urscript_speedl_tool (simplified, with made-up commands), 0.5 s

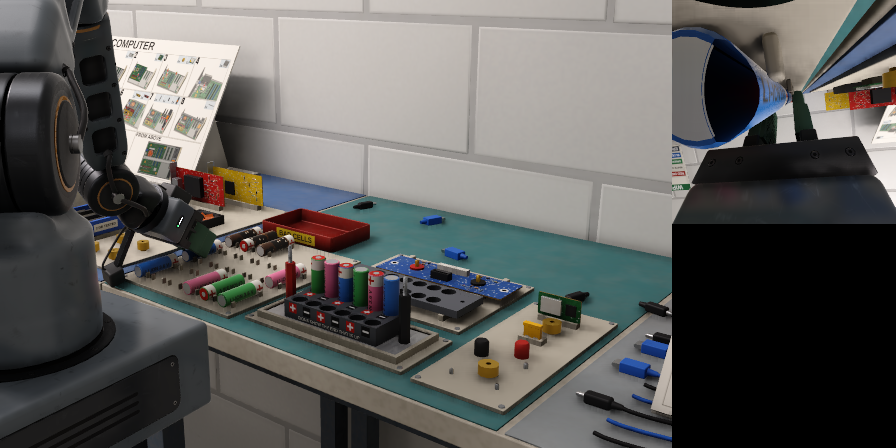R -205 382 1181, 50 62 60, -77 0 64, 22. Base. Camera 1213, 0 29 96, 100 1 0

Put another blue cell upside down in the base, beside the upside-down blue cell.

speedl(in_tool([0.002, -0.002, 0.001, 0.00, 0.00, 0.00]), a=5)
rq_move(254)
set_base([0.000, 0.000, 0.000])
